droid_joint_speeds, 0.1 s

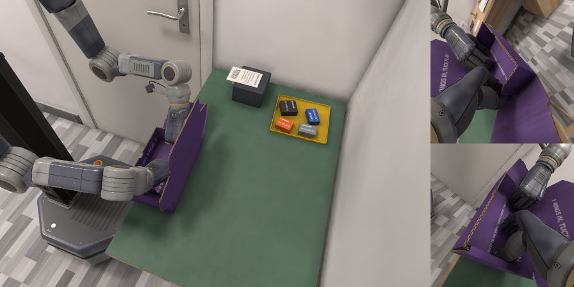R joints -1 28 -5 73 39 -87 -84, 513 -62 838, 17 1 -99, 1 100 1, 51, tips 15 13 124, 21 79 125, 4 79 125, -13 80 122, -28 82 109. L joints 7 24 -15 81 36 -83 -85, 512 88 839, 30 9 -95, -2 100 9, 0, tips 15 -36 124, 20 -50 125, 4 -49 125, -12 -49 120, -27 -48 108. Torso joints 621. Base. Camera 779 -390 1605, -19 56 -81, 94 35 2

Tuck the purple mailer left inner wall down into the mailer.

[0.00, 0.00, 0.00, 0.01, 0.00, 0.00, 0.00, 0.49, 0.001, 0.010, -0.003, 0.000, 0.000, 0.000, 0.000, 0.000, 0.000, 0.000, 0.000, 0.000, 0.000, 0.000, 0.000, -0.02, 0.03, -0.01, 0.05, 0.00, -0.06, 0.07, 1.00, -0.001, 0.023, -0.002, -0.002, -0.009, -0.001, 0.000, -0.015, -0.007, 0.000, -0.014, 0.000, 0.000, -0.015, 0.000, 0.000, 0.000, 0.000, 0.00]
